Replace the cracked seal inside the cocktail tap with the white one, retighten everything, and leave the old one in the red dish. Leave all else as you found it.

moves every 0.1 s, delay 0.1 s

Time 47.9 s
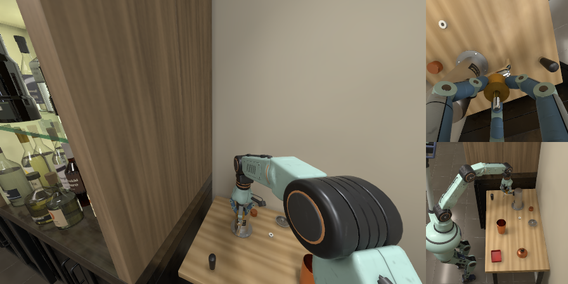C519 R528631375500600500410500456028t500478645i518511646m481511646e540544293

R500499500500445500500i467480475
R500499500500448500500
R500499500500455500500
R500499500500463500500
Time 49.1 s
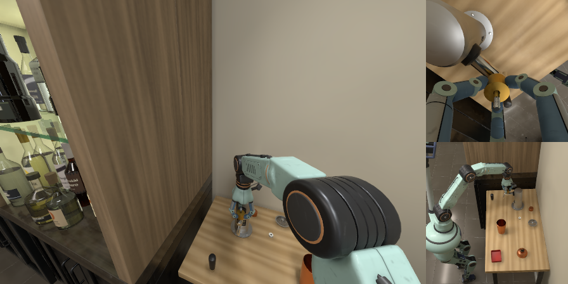C519 R528631375500600500484500401029t500477645i519510646m481512646e540544293

R500499500500546499500t500497500i502502500m497501500
R500500500500554499500t500496500i503503500m496501500
R500500500501556500500
R500500500501555500500m498500500
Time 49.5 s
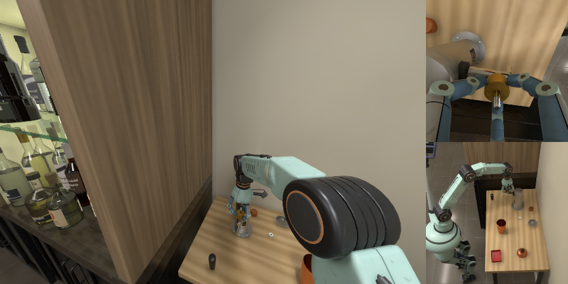C519 R528631375500600500421500439037t500473646i522513647m477513646e540544293

R500500500500555500500i503502500m498501500
R500501500499556500500t500499501m498501500
R500500500500555500500t500498501m498501500
R500500500500556500500
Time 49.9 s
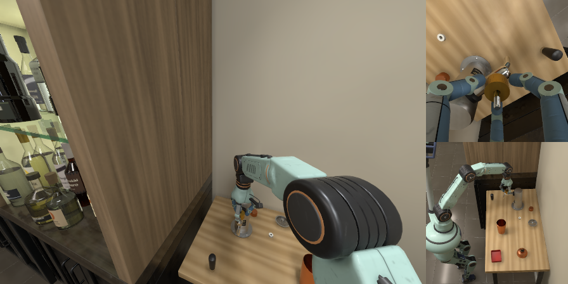C519 R528631375500600500402500518041t500472646i525515647m475514646e540544293

R500500500500556500500
R500500500500556500500
R500500500500555500500
R500500500500556500500
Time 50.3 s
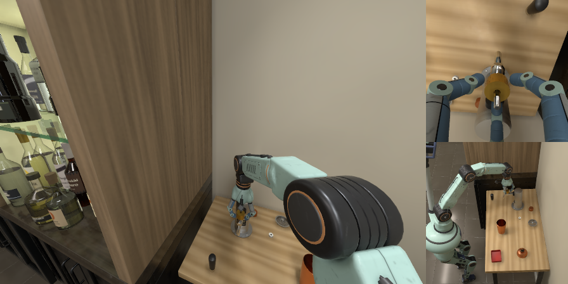C519 R528631375500600500447499585043t500471647i525515647m474514646e540544293

R500500500499555500500
R500500500500556500500
R500500500500555499500
R500500500500555500500
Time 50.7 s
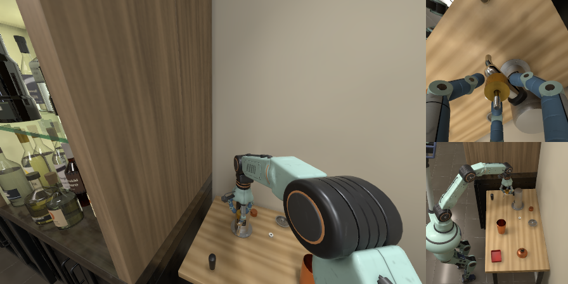C519 R528631375500600500528500596043t500471647i525515647m474514646e540544293

R500500500500555500500
R500500500500555500500
R500500500500555500500
R500500500500555499500
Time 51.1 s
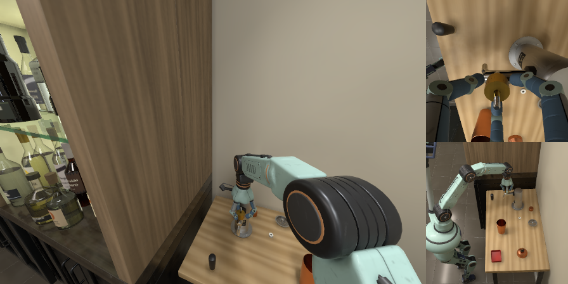C519 R528631375500600500590500544043t500471647i525515647m474514646e540544293

R500500500500555499500
R500500500500555500500
R500500500500556500500t500501500i499499500m501500500
R500500500500555500500t500505498i494496498m506497498
